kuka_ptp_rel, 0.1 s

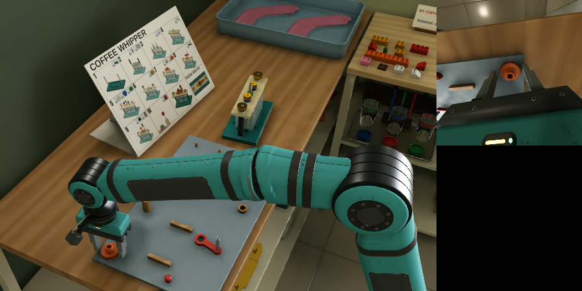R joints 11 15 95 0 69 91, 777 -145 27, 0 0 -100, 97 -22 0, 54. Camera 458 527 980, 7 -74 -67, -100 -10 1

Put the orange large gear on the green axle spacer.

; hold
